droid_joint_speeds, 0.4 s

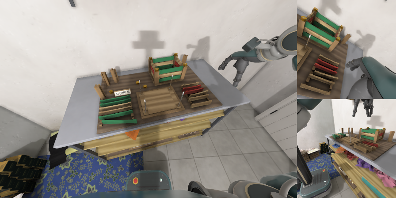R joints 44 72 -9 111 71 -94 22, 487 -394 1080, 1 -1 -100, 100 0 1, 96, tips 15 -12 123, 24 105 124, 6 106 125, -10 40 68, -21 39 62. Torso joints 648. Base. Camera 129 -30 1366, 63 0 -77, -2 -100 -2

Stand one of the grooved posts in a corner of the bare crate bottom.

[0.36, -0.24, -0.27, -0.08, -0.24, -0.19, 0.13, 0.19, 0.000, 0.032, 0.003, 0.002, -0.036, 0.003, 0.000, -0.033, 0.000, 0.000, 0.000, 0.000, 0.000, 0.000, 0.000, 0.000, 0.000, 0.000, 0.000]
